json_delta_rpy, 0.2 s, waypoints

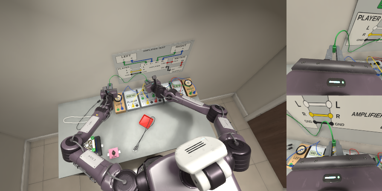R 721 -33 1009, 81 22 -54, 26 -97 0, 11. L 737 244 1044, 92 -15 -37, -16 -99 0, 11. Base. Camera 96 163 2067, 44 -12 -89, -25 -97 0

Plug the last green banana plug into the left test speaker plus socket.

{"right": {"position": {"x": -52.8, "y": 22.4, "z": -27.9}, "rotation": {"roll": 0.2, "pitch": -0.3, "yaw": 0.0}, "grip": 0.00}, "left": {"position": {"x": -30.2, "y": -3.1, "z": -29.0}, "rotation": {"roll": 0.4, "pitch": -0.5, "yaw": 0.5}, "grip": 0.00}}
